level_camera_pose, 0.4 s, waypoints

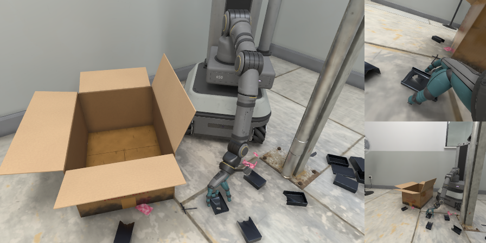R 160 774 549, 14 87 -47, -96 -1 -29, 50, tips 14 -5 104, 13 79 105, 5 37 63. Camera 784, 2 59 81, 100 -3 0
R540694387514587453404499471050t500500500i500500500m500500500

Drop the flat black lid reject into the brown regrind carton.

R540695388513587453404499471030t498511500i500492501
